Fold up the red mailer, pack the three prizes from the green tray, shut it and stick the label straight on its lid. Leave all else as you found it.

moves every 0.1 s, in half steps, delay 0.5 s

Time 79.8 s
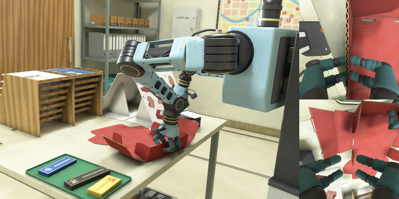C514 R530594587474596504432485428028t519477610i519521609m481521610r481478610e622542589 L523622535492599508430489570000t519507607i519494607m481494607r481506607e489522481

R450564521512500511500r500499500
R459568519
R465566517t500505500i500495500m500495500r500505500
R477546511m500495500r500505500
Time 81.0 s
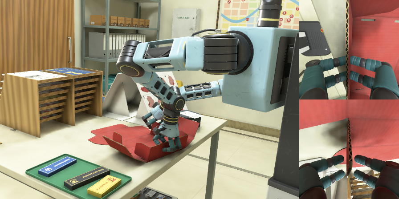C514 R504617600450581531435489425017t519484609i519517609m481517609r481483609e605553579 L523622535492599508430489570000t519507607i519494607m481494607r481506607e489522481

Rt500505500i500495500m500495500r500505500
Rt500500499i500500501m500495500r500505500
Rt500504495i500493494m500494495r500506495
Rt500509492i500486488m500488489r500512489
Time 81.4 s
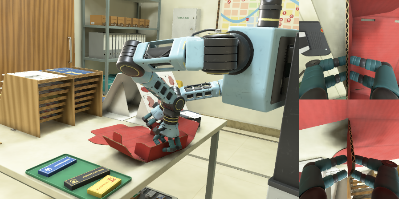C514 R504617600450581531435489425004t519491609i519510609m481510609r481490609e605553579 L523622535492599508430489570000t519507607i519494607m481494607r481506607e489522481

Rt500512489i500482482m500484483r500516483
Rt500511491i500484485m500485485r500515485
Ri500483485m500485486r500515486
Rt500511492
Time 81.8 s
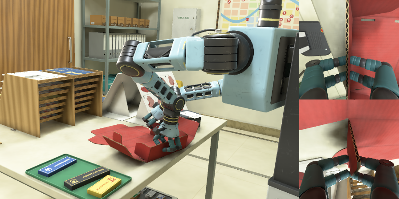C514 R504617600450581531435489425000t519492609i519509610m481507610r481494610e605553579 L523622535492599508430489570000t519507607i519494607m481494607r481506607e489522481

hold
hold
R507488489500500502500
R513476480497498503500
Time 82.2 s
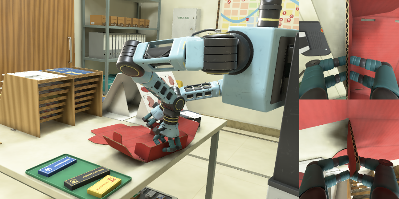C514 R504617600450581531435489425000t519494608i519507608m481505607r481495607e605553579 L523622535492599508430489570000t519507607i519494607m481494607r481506607e489522481

R521470472495496505500
R526470467495494505500
R531476462495494505500i500483483 Lt500490492i500515486m500515486r500484486
R534480459495494505500
R535486457493494505500i500483481
R535492455493494505500
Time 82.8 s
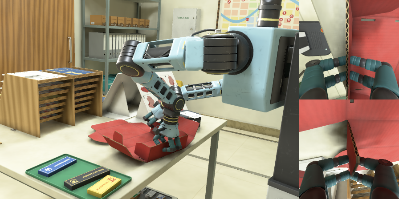C514 R506614599449581530436487424000t519494608i519507609m481505607r481495607e608552580 L523622535493599508430489570000t519507607i519494607m481494607r481506607e489522481

R535498455493494505500e539498507
R533504454493494505500
R533510454493494505500i500482479
R531516456493494505500
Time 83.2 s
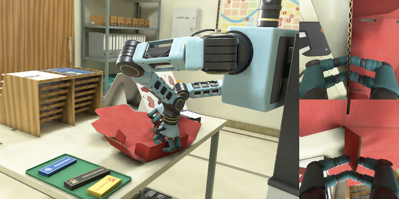C514 R511610594446580526438484423000t519494608i519507610m481505607r481495607e616552582 L523622535493599507430490571000t519506606i519494607m481493607r481506606e489522481

R528520459495496505500
R525522465495496505500
R517524471t500510493
R511524480
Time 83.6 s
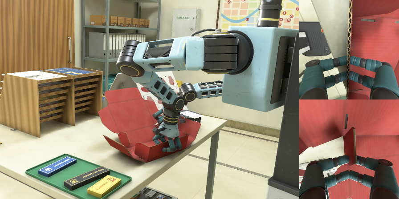C514 R516610588443579523441480422000t519494608i519507610m481505607r481495607e621552583 L523622535493599507430490571000t519506606i519494607m481493607r481506606e489522481

R504520484t500510495i500481477
R500516490
Rt500509497
hold
